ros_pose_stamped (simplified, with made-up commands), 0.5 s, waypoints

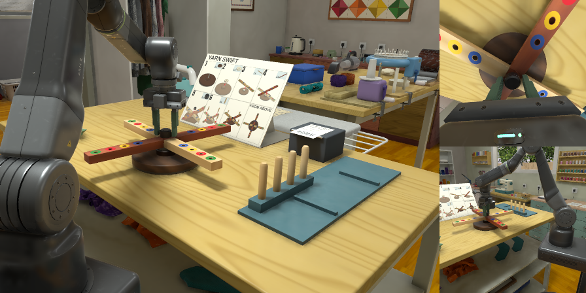R 577 65 1077, 0 0 -100, 17 -99 0, 42. Base. Camera -309 -486 1399, 87 37 -33, 40 -92 2
pose: {position: {x: 0.5769, y: 0.0648, z: 1.0770}, orientation: {x: 0.996, y: 0.085, z: 0.000, w: 0.002}}
gripper: {position: 0.0419}
base: {forward: 0.0000, left: 0.0000, turn_left: 0.000}

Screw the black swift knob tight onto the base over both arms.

pose: {position: {x: 0.5771, y: 0.0647, z: 1.0768}, orientation: {x: 0.807, y: 0.591, z: 0.000, w: 0.001}}
base: {forward: -0.0002, left: -0.0001, turn_left: 0.000}
